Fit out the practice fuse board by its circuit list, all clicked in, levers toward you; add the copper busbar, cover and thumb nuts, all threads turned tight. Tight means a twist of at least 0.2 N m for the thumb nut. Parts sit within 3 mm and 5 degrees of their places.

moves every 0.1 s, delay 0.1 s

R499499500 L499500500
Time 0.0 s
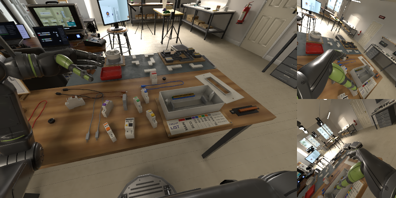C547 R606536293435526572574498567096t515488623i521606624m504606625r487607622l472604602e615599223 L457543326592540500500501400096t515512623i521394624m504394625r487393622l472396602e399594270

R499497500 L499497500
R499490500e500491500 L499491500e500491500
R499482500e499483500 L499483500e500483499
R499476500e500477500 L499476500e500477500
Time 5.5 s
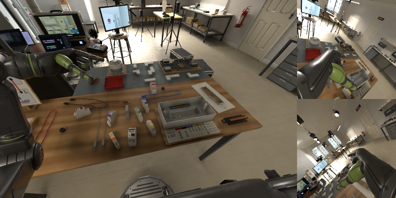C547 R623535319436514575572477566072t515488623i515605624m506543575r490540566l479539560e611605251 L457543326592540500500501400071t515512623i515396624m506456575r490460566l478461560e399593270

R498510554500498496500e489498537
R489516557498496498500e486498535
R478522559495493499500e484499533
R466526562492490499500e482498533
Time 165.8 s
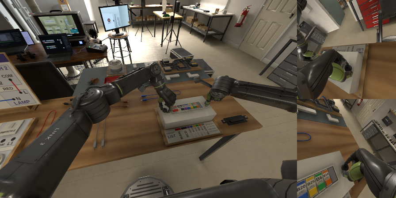C547 R587614350500600500564500577011t513529624i515564626m507545563r490542556l478542551e624548277 L524614336500600500421500561011t518471625i515436626m507455563r490457556l478459551e456562300

R499499499500481500500t500495500i501504500 L498499498500487500500t502504500i500495500
R500499499500468500500t501494500i500506500m500498503r500498503l500499501 L498499498501477500500t499506500i500494500m500500502r500502503l500501503e472501503
R500499498500457500500t502496500m500498507r500498506l501498505 L499499499501469500500t498505500m500502507r500502506
R500498498501455500500i500502500m499499509r500499505l500499504 L499499498500468500500t497502500i500498500m500501508r500501505l501502504
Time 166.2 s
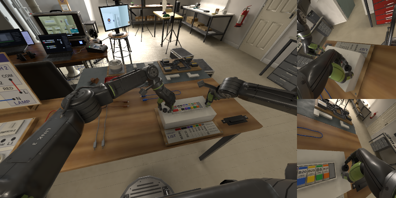C547 R587614351500600499533501594019t513523624i515570626m507543565r490541557l478541551e627549271 L524614336500600501408500539019t518477625i515430626m507455564r490459558l478459553e448563300

R500499498501459501500t502500500r500500503l501499506 L499498498500471499500m500501507r500500503l501501504
R500499499500463501500m500501504r500500502 L499499499500474499500t498499500m499500505r500500502l500501504e479490499
R500499500500464500500r500500502l501499504 L499499500500475499500m499500502r500500502l500500504
R499498500501465500500m500501502r500500502l500500502 L499499499500475500500m500500502r500500502l500500502
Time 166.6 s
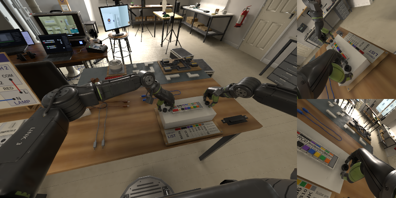C547 R588614351500600499474501597020t515522624i516571626m506543573r490541562l479539558e630550262 L524614336500600501400500498020t516477625i515429626m506457573r490459562l478461558e436561300

R499498499501465500500r500500502 L499498499500475500500r500500502
R499498498501464500500r500500502 L499498499500474499500r500500502l500500501
R499499498500462501500r500500502e493495520 L499499498500473499500r500500502e498494501
R499498499500460501500 L499499498500472500500e499509499
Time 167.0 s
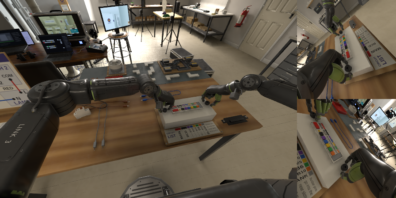C547 R588614351500600500430500571020t515522624i516571626m506544574r490541565l479539559e629550264 L524614336500600501408500462019t515477625i515429626m507457574r490459565l478461559e431554300

R499497500501455501500 L499499499500468500500
R498499499501448500500 L499500500500464499500
R498499498501445501500 L500499499500461499500
R498499498501444501500 L500499499500460500500
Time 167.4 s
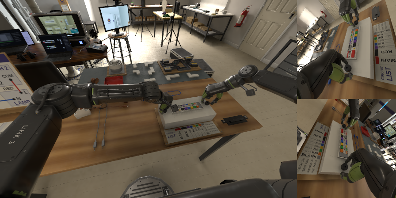C547 R588614351500600500400500509020t515522624i516571626m506544574r490541566l479539559e623549278 L524614336500600500436500423019t515477625i515429626m507457574r490459566l478461560e432557300

R499499498501444500500 L500498499500460500500e527516501
R499499498501444500500 L499499499500460500500
R499499498501443499500e461499538 L498499498500460500500e521508499
R499499498501444499500 L499498499500461500500
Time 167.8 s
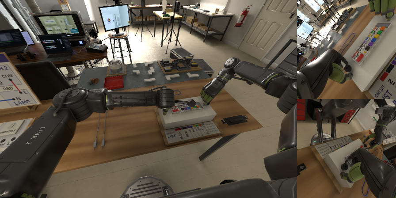C547 R588614350499600501419499441020t515522624i516571626m506544574r490541566l479539559e610551296 L524614336500600500483500401019t515477625i515429626m507457574r490459566l478461560e442562300

R500498498500448499500 L500499498500463501500
R500499498500456499500e480496515 L501499498500468500500e534502496
R500499498500470499500 L500500498500478500500
R499498499500486499500
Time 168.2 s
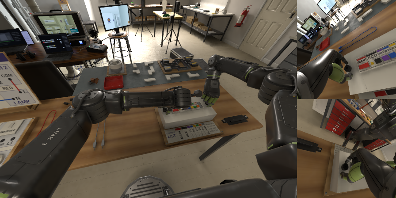C547 R588613350499600500487500401020t515522624i516571626m506544574r490541566l479539559e599549305 L524614336501600500540500408019t515477625i515429626m507457574r490459566l478461560e456563300

hold
hold
Rt500501500i499497499 Lt500498500i500502500
Rt500505500i500494499 Lt500494500i500506500
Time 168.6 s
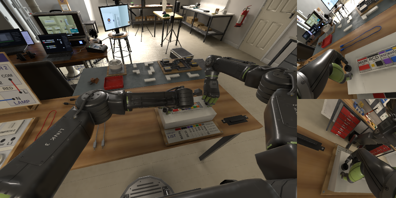C547 R588613350500600499493499400020t515522624i516571626m506544574r490541566l479539559e598548306 L524614336500600500543500410019t515477625i515429626m507457574r490459566l478461560e458563299

R500499498501502500500i500494500 L499499499500501500500
R500499498501504500500t500504500i500496500 L499499499500502500500t500495500i500506500
R499498499500506500500t500504500i500501500 L499498499500504500500t500498500i500506500
R499498499500514500500t500504500 L499498499500510500500t500496499i500505499
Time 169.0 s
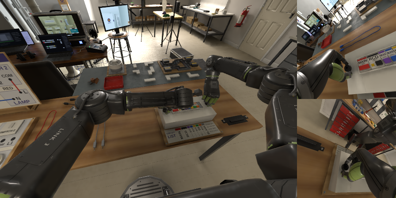C547 R588613350499600500489500401013t515527624i515567626m506544574r490541566l479539559e598548305 L524614336500600500541500409012t515472625i515434626m507457574r490459566l478461560e458563299

R499499499500524500500t500504500 L499499499500517500500t501486496i502514495m500500498r500500498l501500498
R499498499500535499500t499500500i500499500 L499499499501526500500t502477492i504522491m500500497r500500497
R499498498500544499500t501508498i501489498m500500498r500500499l500500499e518502487 L499499499501532500500t502474490i505524490m500500497l501500497e473493503
R499498498500548500500t502517494i502480494m500500497r500500497l500500497 L499498498500534500500t501474490i504524490m500500497r500500497
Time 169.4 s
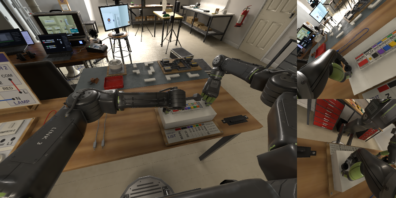C547 R588613351500600500450500413012t514529624i516568626m506544574r490541566l479539559e601550303 L524614336500600501512501401009t516471624i516437625m507457572r490459564l479461558e452562300

R500498498500549500500t504525491i504475491m500500497l501500497 L500498498500534500500m500500497r500500497l501500497e472504499
R500498498500549500500m500500497r500500497 L500498499500535500500t503475491m500500497e473511497
R499497498500549500500t504524491i503476491m500500497r500500497l501501498 L499498499500534500500m500500497r500500497l500500498
R499497498500549500500t506524491m500500497l501501498 L499498499500534499500m500500497l500500498
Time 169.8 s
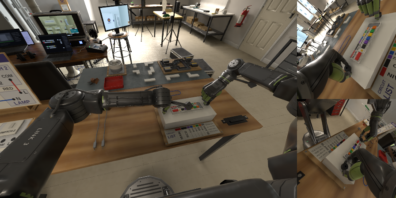C547 R588614350501600500405501468008t513531624i519565625m506544570r490540562l479539556e613550292 L524614336499600500462500407009t515471624i515437625m507457568r490460561l479461555e439563300

R499497498500549500500t507525491m500500497r500500497l500500498 L499498499500535499500
R499497499500549500500m500500497l500500498e522497461 L499498499500535500500m500500497r500499498l500499498e491500499
R499497499500548500500m500500497r499500497l500500498 L499498499500534500500
R498497498501545500500 L499498499500532500500
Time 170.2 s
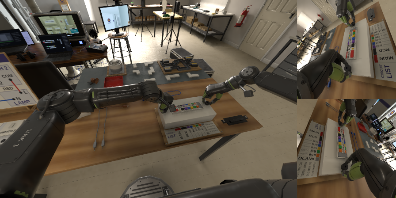C547 R588614351501600499408501539009t515530624i515564625m506544567r491540559l479540554e625550275 L524614336500600500422500438009t515471624i515437625m507456565r490459558l479460553e431563299

R498498498501541500500t504526490i504478492m500500497r500501498l500501498 L499498498500529500500m500499499r499499499l500499499
R498498499500538500500 L499498498500527500500
R498498499500536500500 L499498498500526500500
R497498499500535500500m500501499r499501499l500501499 L499498498500526500500r500499499l500499499
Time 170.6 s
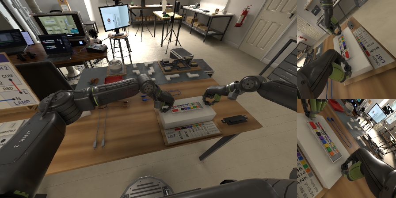C547 R588614351500600500440500580009t515530624i516564625m506544564r490541557l479541552e629550263 L524614336500600500404500471010t515471624i515437625m507456563r490458557l478459552e431565299

R497498499500535500500 L499498498500525500500
R498498499500536499500 L499498498501525500500
R498498500500537499500r500502499 L499498498501526500500e521495503
R498498500499541499500 L499498498500530500500e529489504
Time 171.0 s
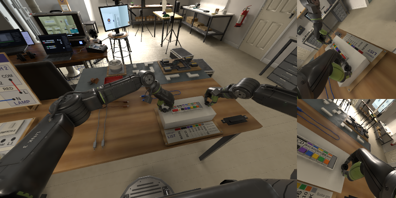C547 R588614350500600500495500600009t514530624i516564625m506545563r490542556l478542551e630551262 L524614336500600500401500512010t515471624i515437625m507456563r490457556l478458551e437567299

R498498500499546499500e488493531 L499498499500533500500
R498498500500544499500 L499498499500531500500
R498498500500537499500 L499498498500526500500
R498498500500523499500t507525491 L499498498500516500500
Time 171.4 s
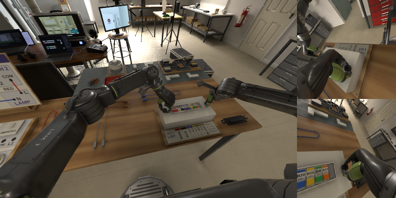C547 R588614350499600500554500584009t513530624i516564625m506545563r490543555l478542551e626549272 L524615336501600500416501554010t515471624i515437625m507456563r490457556l478458551e450565300

hold
Rt509526490
hold
R499498499500500500500
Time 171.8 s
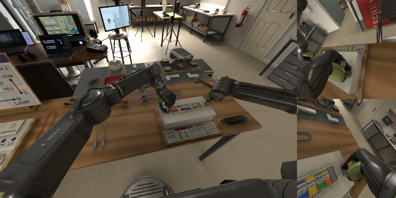C547 R588614350499600501565500576009t513530624i516564625m506545563r490543555l478542551e624549276 L524615336501600500421501562010t515471624i515437625m507456563r490457556l478458551e456564299

hold
hold
hold
R498498501499499499500t505523492i503480493 Lt503477492i504522492
R498498502499497499500t502511497i501491497 L499498499501498500500t501489497i502510497
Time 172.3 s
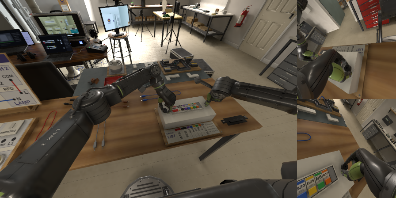C547 R588614350499600501565500576009t515531624i516565625m506545563r490543555l478542551e624549276 L524615336500600500421500562010t515471624i515437625m507456563r490457556l478458551e456564300

R498498502500489499500t500499500i500501500 L499498499501492500500t500501500i500499500
R498498501500480499500t500498500i500503500 L499498499500486500500t500503500i500498500e482495502
R499498501500467499500t501496499i501505500 L499498499500477500500t500504500i499496500
R500499500500456500500t501494500i500506500m500499504r500499502l500499501 L498499499500468500500t500505500i499494500m500501504r500502502l500501501
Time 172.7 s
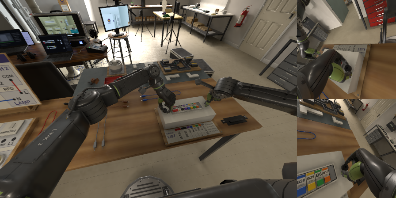C547 R587614351499600500552500585013t514528625i515566625m506545563r490543555l478542551e625549273 L525614336500600500415500553013t515473624i516435625m507456563r490457556l478458551e451563300

R501499498500454500500t501494500i500503500m500498507r500498506l501498505 L498499498500468499500t500504500i499494500m500501507r500502506l501502505
R501498498500459500500t500497500i499501500m500498507r500498504l500498504 L499499498500472499500t500502500i500497500m500501507r500500505l500501503
R500499499500463501500m500500506r500497504l501499506 L500498499500474499500m499500506r500500503l501502505
R500499499501465501500t500501500m500501505r500498504 L499499499500474500500m499500504r500500502l501501504
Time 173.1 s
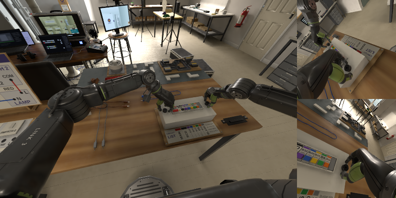C547 R587614351500600499492501600020t516522624i515571625m506543569r490541560l478540554e630551263 L525614336500600500401500511020t515477624i515429625m507457569r490459561l478460555e438562300

R500499499501465500500m500500502l501500504 L499499499500475500500r500500502
R500498499501465500500m500500502l500500502 L499498499500475499500m500500502r500500502l500500502
R499498499501464500500r500500502 L499499499500475499500r500500502l500500502e495492500
R498498499501461500500 L499499498500473500500r500500502e497503499
